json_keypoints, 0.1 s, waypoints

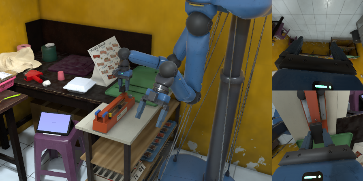R 499 -9 148, 1 0 -100, 98 -18 1, 35. L 228 544 298, 23 52 -82, -91 41 0, 94. Base. Camera 38 1522 932, 22 -87 -45, -97 -25 2
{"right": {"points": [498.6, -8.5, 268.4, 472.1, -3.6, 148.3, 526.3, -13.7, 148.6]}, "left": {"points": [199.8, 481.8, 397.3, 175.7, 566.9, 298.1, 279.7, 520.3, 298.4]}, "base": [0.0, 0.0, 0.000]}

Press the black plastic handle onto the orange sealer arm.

{"right": {"points": [498.3, -8.8, 267.0, 476.8, -4.4, 146.9, 521.6, -12.9, 147.2]}, "left": {"points": [200.1, 482.5, 396.9, 175.4, 567.6, 298.0, 279.2, 520.3, 297.1]}, "base": [0.0, -0.2, -0.001]}
